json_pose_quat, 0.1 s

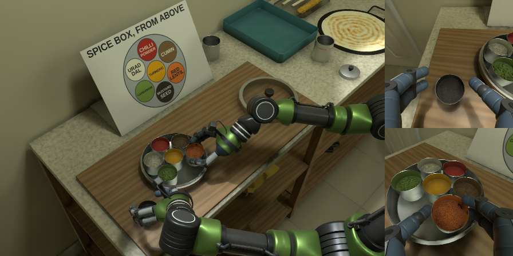R 644 108 71, 76 24 -60, 38 -91 13, 48, tips 0 -34 146, 12 28 146, -12 35 147. L 660 336 99, 77 -11 -63, -24 -96 -12, 62, tips 0 40 145, 12 -39 147, -12 -40 147. Camera 304 726 990, 32 -57 -76, -87 -48 -1
{"right": {"position": [0.644, 0.108, 0.071], "rotation": [0.032, -0.871, -0.205, -0.446], "gripper": 0.048, "thumb": [0.000, -0.034, 0.146], "index": [0.012, 0.028, 0.146], "middle": [-0.012, 0.035, 0.147]}, "left": {"position": [0.660, 0.336, 0.099], "rotation": [0.004, -0.894, 0.135, -0.428], "gripper": 0.062, "thumb": [0.000, 0.040, 0.145], "index": [0.012, -0.039, 0.147], "middle": [-0.012, -0.040, 0.147]}}

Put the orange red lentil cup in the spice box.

{"right": {"position": [0.644, 0.109, 0.064], "rotation": [0.032, -0.870, -0.205, -0.447], "gripper": 0.034, "thumb": [0.000, -0.031, 0.145], "index": [0.012, 0.030, 0.146], "middle": [-0.012, 0.030, 0.146]}, "left": {"position": [0.659, 0.335, 0.099], "middle": [-0.012, -0.039, 0.147]}}
